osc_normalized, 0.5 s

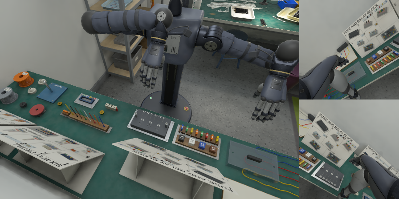R 439 42 326, 0 0 -100, 100 0 0, 96, tips 15 -12 123, 21 106 124, 4 106 125, -13 107 122, -28 104 102. L 404 458 271, 0 0 -100, -100 0 0, 96, tips 15 12 123, 21 -106 124, 4 -106 125, -13 -107 122, -28 -104 102. Base. Camera 905 204 796, -57 -24 -79, -37 93 -2

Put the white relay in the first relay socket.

[0.000, 0.000, 0.000, 0.000, 0.000, 0.000, -1.00, 0.000, 0.000, 0.000, 0.000, 0.000, 0.000, 0.000, 0.000, 0.000, 0.000, 0.000, 0.000, 0.000, 0.000, 0.000, 0.000, 0.000, 0.000, 0.000, 0.000, 0.000, -0.48, 0.000, 0.000, 0.000, -0.037, 0.000, 0.000, 0.015, 0.382, -0.297, 0.018, 0.423, -0.323, 0.046, 0.422, -0.206, 0.000, 0.000, 0.000]
